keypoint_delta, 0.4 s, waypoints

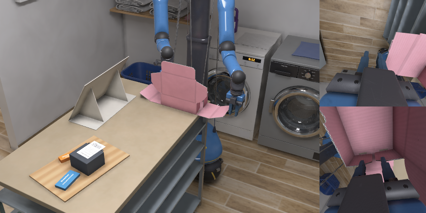R 38 1083 2001, 1 100 0, -50 1 -87, 44. L 409 1138 1787, -3 100 -3, -86 -1 50, 24. Base. Camera 1169, 0 52 85, 100 1 0

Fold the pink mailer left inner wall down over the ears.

R497510501504500505500501497 L498502498500500500500500500 B500500500
